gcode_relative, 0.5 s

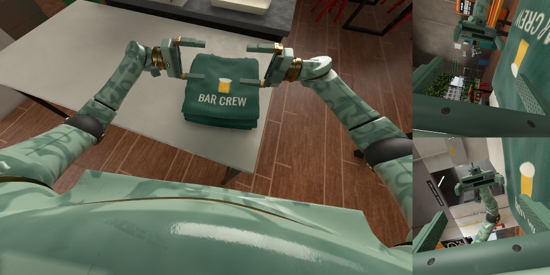R 561 -66 169, 3 100 -5, 0 -5 -100, 110. L 563 84 167, 6 -100 -4, 0 4 -100, 110. Base. Head 8 66. Camera 151 8 486, 40 6 -91, 14 -99 0

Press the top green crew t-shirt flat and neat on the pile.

T1 G91 G1 X24.6 Y0.2 Z-5.1
T2 G91 G1 X25.1 Y-0.1 Z-4.9 A0.0 B0.0 C0.2 S110.0
